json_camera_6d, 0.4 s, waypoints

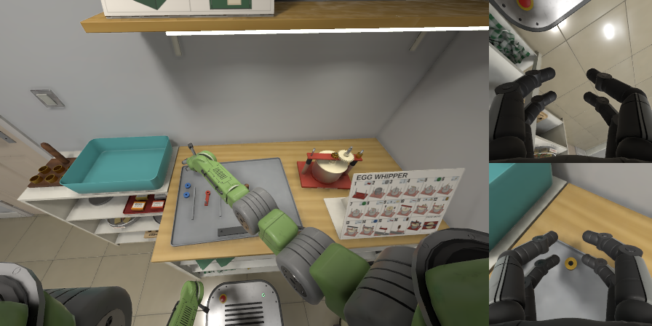R -268 -11 894, -45 -4 89, 80 -46 38, 31, tips 19 -24 147, 18 24 146, -18 24 146, -18 -24 146. L -261 681 827, -23 70 67, -45 53 -71, 40, tips 18 28 147, 18 -28 147, -18 -28 147, -18 28 147. Base. Camera 1618, 0 -64 -77
{"right": {"position": [-0.268, -0.011, 0.894], "rotation": [-0.398, -0.886, -0.236, 0.802, -0.462, 0.380], "gripper": 0.031, "thumb": [0.019, -0.024, 0.147], "index": [0.018, 0.024, 0.146], "middle": [-0.018, 0.024, 0.146], "ring": [-0.018, -0.024, 0.146]}, "left": {"position": [-0.261, 0.681, 0.827], "rotation": [0.861, 0.470, -0.193, -0.452, 0.535, -0.714], "gripper": 0.040, "thumb": [0.018, 0.028, 0.147], "index": [0.018, -0.028, 0.147], "middle": [-0.018, -0.028, 0.147], "ring": [-0.018, 0.028, 0.147]}, "base": [0.000, 0.000, 0.000]}

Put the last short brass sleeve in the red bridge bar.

{"right": {"position": [-0.268, 0.014, 0.923], "rotation": [-0.400, -0.886, -0.234, 0.801, -0.462, 0.379], "gripper": 0.031, "thumb": [0.019, -0.024, 0.147], "index": [0.018, 0.023, 0.146], "middle": [-0.018, 0.023, 0.146], "ring": [-0.018, -0.023, 0.146]}, "left": {"position": [-0.261, 0.681, 0.828], "rotation": [0.861, 0.472, -0.192, -0.452, 0.534, -0.715], "gripper": 0.040, "thumb": [0.018, 0.028, 0.147], "index": [0.018, -0.028, 0.147], "middle": [-0.018, -0.028, 0.147], "ring": [-0.018, 0.028, 0.147]}, "base": [0.000, 0.000, 0.000]}
